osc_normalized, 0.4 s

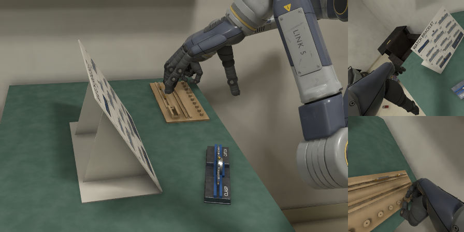R 549 -419 45, -2 -3 -100, 84 -55 0, 3, tips 18 34 106, 18 60 108, 6 43 74, -10 40 66, -21 39 59. L 437 320 342, 0 0 -100, -100 0 0, 96, tips 15 12 123, 21 -106 124, 4 -106 125, -13 -107 122, -28 -104 102. Base. Camera 370 1132 676, 13 -89 -44, -99 -16 3

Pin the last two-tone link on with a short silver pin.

[0.000, 0.003, -0.008, 0.000, 0.002, -0.016, 0.94, 0.000, 0.000, 0.000, 0.000, 0.000, 0.000, 0.000, 0.000, 0.000, 0.000, 0.000, 0.000, 0.000, 0.000, 0.000, 0.000, 0.000, 0.000, 0.000, 0.000, 0.000, -1.00, 0.000, 0.000, 0.000, 0.000, 0.000, 0.000, 0.000, 0.000, 0.000, 0.000, 0.000, 0.000, 0.000, 0.000, 0.000, 0.000, 0.000, 0.000]
